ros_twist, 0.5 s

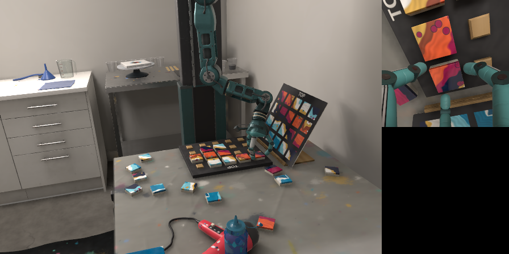R 224 174 45, 0 0 -100, -73 68 0, 69, tips 0 -44 152, 37 21 152, -37 21 152. Base. Camera 1451 -321 705, -92 15 -37, 18 98 -6

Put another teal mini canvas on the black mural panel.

twist: {linear: {x: 0.096, y: 0.025, z: 0.056}, angular: {x: 0.00, y: 0.00, z: 0.24}}
gripper: {position: 0.071}
thumb: {thumb_x: 0.000, thumb_y: 0.000, thumb_z: 0.000}
index: {index_x: 0.000, index_y: 0.000, index_z: 0.000}
middle: {middle_x: -0.002, middle_y: 0.001, middle_z: 0.000}
cmd_vel: {linear: {x: 0.000, y: 0.000}, angular: {z: 0.000}}
